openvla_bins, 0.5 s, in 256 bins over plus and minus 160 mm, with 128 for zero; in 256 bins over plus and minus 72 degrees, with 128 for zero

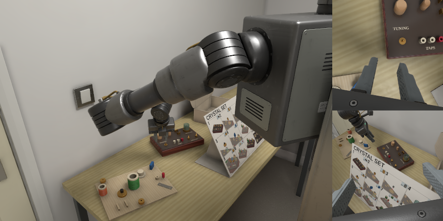R 412 -181 1099, -82 51 24, -8 -53 84, 110. L -24 128 1135, -3 66 75, 99 -9 12, 33. Base. Camera 709, -3 -91 -42

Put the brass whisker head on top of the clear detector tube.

128 128 128 128 128 128 255 77 171 60 128 116 123 63 128 128 128
